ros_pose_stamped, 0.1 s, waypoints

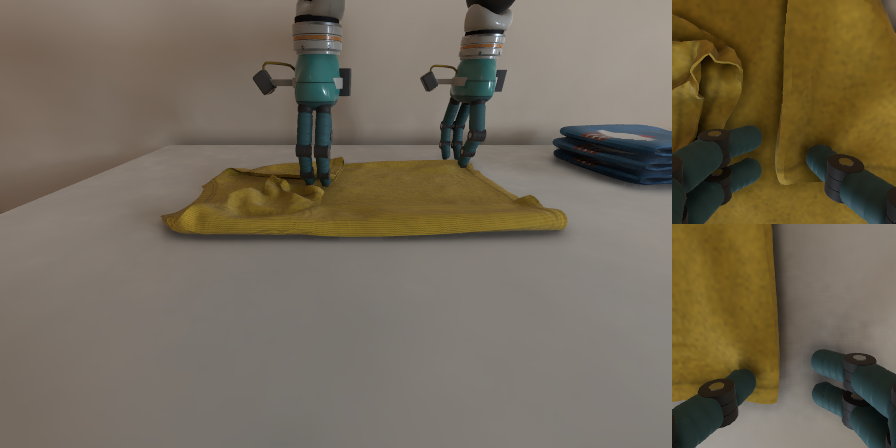R 677 -220 823, 0 0 -100, 100 -1 0, 34, tips 0 -26 146, 12 25 146, -12 25 147. L 581 23 823, 0 1 -100, 99 -13 0, 28, tips 0 23 146, 12 -22 147, -12 -22 147. Base. Head 0 29. Camera 188 0 945, 88 0 -48, 0 -100 0
right_pose: {position: {x: 0.6770, y: -0.2205, z: 0.8228}, orientation: {x: -0.709, y: -0.705, z: 0.001, w: 0.001}}
right_gripper: {position: 0.0345}
right_thumb: {thumb_x: 0.0000, thumb_y: -0.0265, thumb_z: 0.1457}
right_index: {index_x: 0.0115, index_y: 0.0250, index_z: 0.1464}
right_middle: {middle_x: -0.0115, middle_y: 0.0253, middle_z: 0.1466}
left_pose: {position: {x: 0.5807, y: 0.0233, z: 0.8227}, orientation: {x: -0.753, y: -0.658, z: -0.003, w: 0.001}}
left_gripper: {position: 0.0276}
left_thumb: {thumb_x: 0.0000, thumb_y: 0.0230, thumb_z: 0.1457}
left_index: {index_x: 0.0115, index_y: -0.0217, index_z: 0.1467}
left_middle: {middle_x: -0.0115, middle_y: -0.0217, middle_z: 0.1467}
base: {forward: 0.0000, left: 0.0000, turn_left: 0.000}
head: {pan: 0.000, tilt: 0.498}

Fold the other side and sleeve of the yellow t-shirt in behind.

right_pose: {position: {x: 0.6770, y: -0.2206, z: 0.8229}, orientation: {x: -0.709, y: -0.705, z: 0.004, w: 0.009}}
right_gripper: {position: 0.0344}
right_thumb: {thumb_x: 0.0000, thumb_y: -0.0263, thumb_z: 0.1457}
right_index: {index_x: 0.0115, index_y: 0.0248, index_z: 0.1464}
right_middle: {middle_x: -0.0115, middle_y: 0.0251, middle_z: 0.1467}
left_pose: {position: {x: 0.5824, y: 0.0231, z: 0.8234}, orientation: {x: -0.752, y: -0.659, z: -0.002, w: 0.003}}
left_gripper: {position: 0.0200}
left_thumb: {thumb_x: 0.0000, thumb_y: 0.0189, thumb_z: 0.1452}
left_index: {index_x: 0.0115, index_y: -0.0182, index_z: 0.1462}
left_middle: {middle_x: -0.0115, middle_y: -0.0182, middle_z: 0.1462}
base: {forward: 0.0001, left: -0.0003, turn_left: 0.001}
head: {pan: 0.002, tilt: 0.493}
